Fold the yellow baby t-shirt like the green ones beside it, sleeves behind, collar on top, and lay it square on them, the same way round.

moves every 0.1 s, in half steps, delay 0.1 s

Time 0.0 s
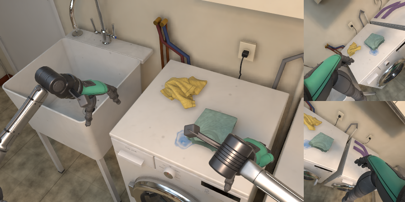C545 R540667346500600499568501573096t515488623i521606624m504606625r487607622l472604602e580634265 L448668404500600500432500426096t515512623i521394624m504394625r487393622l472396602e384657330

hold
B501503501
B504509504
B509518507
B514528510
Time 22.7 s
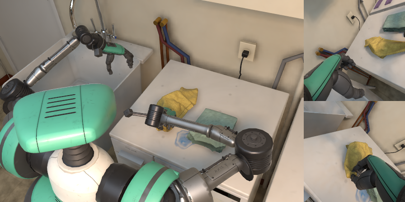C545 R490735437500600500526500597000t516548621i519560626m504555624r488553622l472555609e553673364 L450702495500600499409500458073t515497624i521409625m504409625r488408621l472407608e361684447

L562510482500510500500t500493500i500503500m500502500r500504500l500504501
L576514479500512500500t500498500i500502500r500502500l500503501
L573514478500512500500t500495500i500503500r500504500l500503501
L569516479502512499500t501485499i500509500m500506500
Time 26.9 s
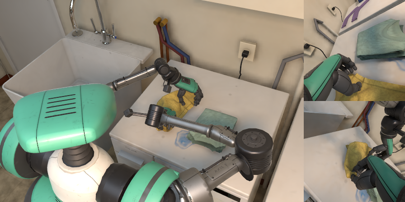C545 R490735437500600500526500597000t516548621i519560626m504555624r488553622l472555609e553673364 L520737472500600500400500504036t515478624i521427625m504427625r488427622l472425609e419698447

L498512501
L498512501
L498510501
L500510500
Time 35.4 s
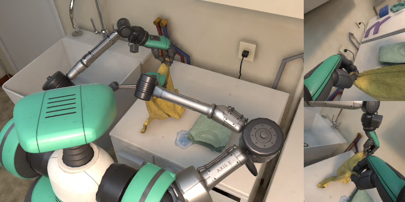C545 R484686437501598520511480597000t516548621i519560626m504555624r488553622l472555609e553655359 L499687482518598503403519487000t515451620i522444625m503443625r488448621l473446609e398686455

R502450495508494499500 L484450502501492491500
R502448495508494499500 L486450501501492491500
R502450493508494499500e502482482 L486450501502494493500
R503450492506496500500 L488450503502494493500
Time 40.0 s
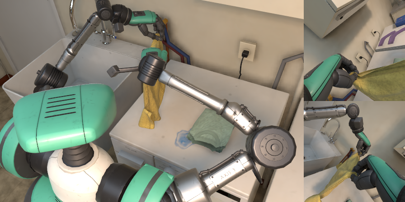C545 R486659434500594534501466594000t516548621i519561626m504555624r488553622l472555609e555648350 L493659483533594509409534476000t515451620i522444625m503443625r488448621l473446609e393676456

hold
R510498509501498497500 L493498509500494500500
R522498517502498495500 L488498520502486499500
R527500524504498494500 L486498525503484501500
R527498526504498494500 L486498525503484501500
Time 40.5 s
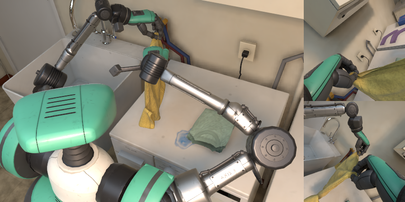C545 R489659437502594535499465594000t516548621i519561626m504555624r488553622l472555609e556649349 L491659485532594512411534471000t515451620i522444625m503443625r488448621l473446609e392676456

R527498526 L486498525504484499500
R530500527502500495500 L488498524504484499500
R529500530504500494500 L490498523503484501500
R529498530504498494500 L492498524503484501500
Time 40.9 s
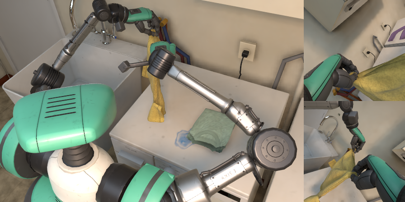C545 R495659442504593536497464593000t516548621i519561626m504555624r488553622l472555609e556651350 L488659490531594517414535462000t515451620i522444625m503443625r488448621l473446609e390676456

R531498531504498494500 L494498524504484500500
R532498533504498494500 L494498524504484499500
R533500534504500494500 L494498524503484497500
R532500537504502494500 L494500524503486497500
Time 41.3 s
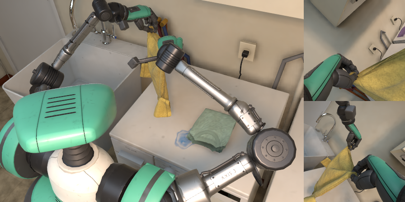C545 R502659450508592539493461592000t516548621i519561626m504555624r488553622l472555609e556653351 L487659496529593523420536452000t515451620i521444625m503443625r488448621l473446609e390675456

R533498541504502494500 L496502523503486497500
R535498544504502494500e494498513 L497502525505486496500
R538500547504502494500 L499500526505486496500
R538500547504502494500 L501500525503488497500
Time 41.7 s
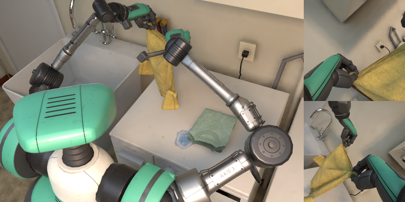C545 R508659458512590541493460591000t516548621i519561626m504555624r488553622l472555609e555653353 L486659501529592528426539446000t515451620i521444625m503443625r488448621l473446609e389675456

R536498548504500494500 L503498525503488497500
R534500549504500494500 L503502525505486496500
R534500549506502493500 L501500525505486496500
R532498550506502493500 L503500525502486495500
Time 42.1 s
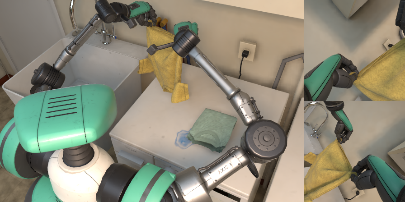C545 R517659470516589543492458590000t516548621i519561626m504555624r488553622l472555609e553654359 L486659508528590534433543440000t515451620i521444625m503443625r488448621l473446609e391676456

R531498546504502494500 L505500524502486495500
R529500542504502494500 L507502523505486496500
R528502538504502494500 L509502522505490496500
R528500538504502494500 L508502520505492496500
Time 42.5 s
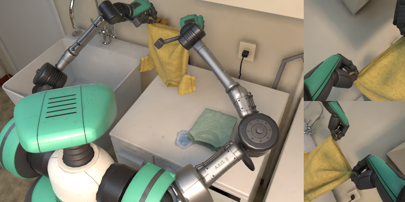C545 R524659480521587546491455589000t516548621i519561626m504555624r488553622l472555609e550654364 L487659513527588538441547434000t515451620i521444625m503443625r488448621l473446609e393676456

R525500537505502496500 L508502520505494496500
R523500536505504496500 L509502522503494497500
R522500534505504496500 L509502522503494497500e508494499
R522500534505502496500 L508502520505494496500
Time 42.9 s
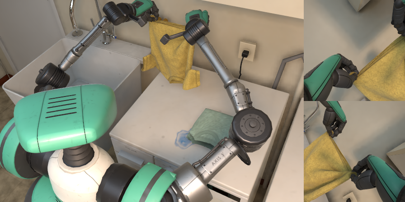C545 R528660488524585547491454588000t516548621i519561626m504555624r488553622l472555609e548655368 L489660517528587541444550433000t515451620i521444625m503443625r488448621l473446609e395676456

R522502534505502496500 L508502520505494496500
R519504533505502496500 L511506522505492496500
R519502531505502496500 L513504523505492496500
R519502531 L514504520503494497500
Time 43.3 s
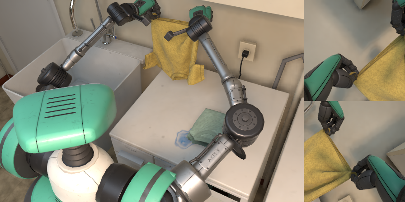C545 R533660497527583550491451587000t516548620i519561626m504555624r488553622l472555609e544655373 L492661523528584546450554432000t515451620i521444625m503443625r488448621l473446609e398676456

R516502530504502499500 L514502518505494496500
R515502526505504496500 L513502516505494496500
R508502516 L506502510
hold
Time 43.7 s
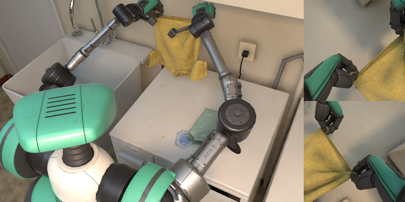C545 R536661502529581551491449586000t516548620i519561626m504555624r488553622l472555609e541656377 L494662527528582549454557432000t515451620i521444625m503442625r488448621l473446609e401676456

L500498500
hold
R501498497
hold
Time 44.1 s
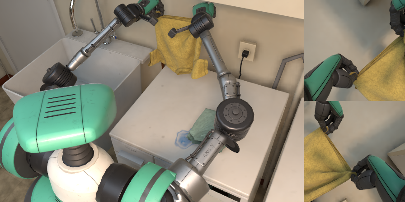C545 R537661503530581551491449586000t516548620i519561626m504555624r488553622l472555609e541656377 L495662527528582549454557432000t515451620i521444625m503442625r488448621l473446609e402676455

hold
hold
hold
hold
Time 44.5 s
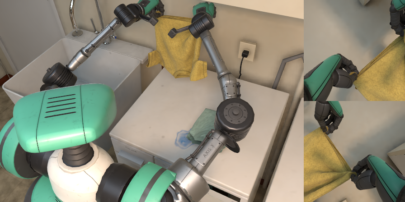C545 R537661503530581551491449586000t516548620i519561626m504555624r488553622l472555609e541656377 L495662527528582549454557432000t515451620i521444625m503442625r488448621l473446609e402676455

hold
hold
hold
hold
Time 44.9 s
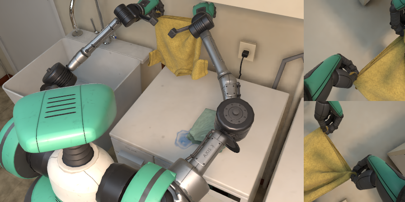C545 R537661503530581551491449586000t516548620i519561626m504555624r488553622l472555609e541656377 L495662527528582549454557432000t515451620i521444625m503442625r488448621l473446609e402676455

hold
hold
hold
hold
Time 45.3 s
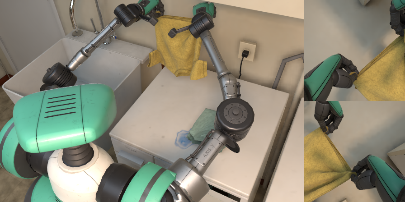C545 R537661503530581551491449586000t516548620i519561626m504555624r488553622l472555609e541656377 L495662527528582549454557432000t515451620i521444625m503442625r488448621l473446609e402676455

hold
hold
hold
hold
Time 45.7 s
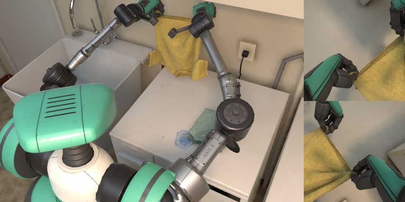C545 R537661503530581551491449586000t516548620i519561626m504555624r488553622l472555609e541656377 L495662527528582549454557432000t515451620i521444625m503442625r488448621l473446609e402676455

hold
hold
hold
hold
